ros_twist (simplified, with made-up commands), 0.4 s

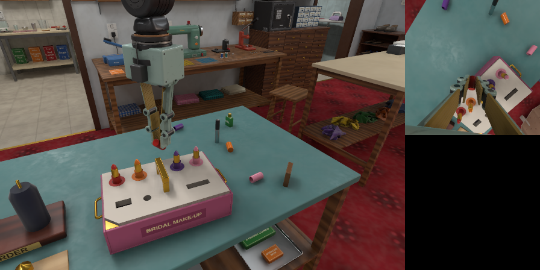R 780 575 142, -1 2 -100, -86 -50 0, 20. Camera 228 739 478, 76 -41 -50, -47 -88 0

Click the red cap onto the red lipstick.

twist: {linear: {x: -0.031, y: 0.111, z: 0.056}, angular: {x: 0.51, y: 0.36, z: 0.37}}
gripper: {position: 0.011}
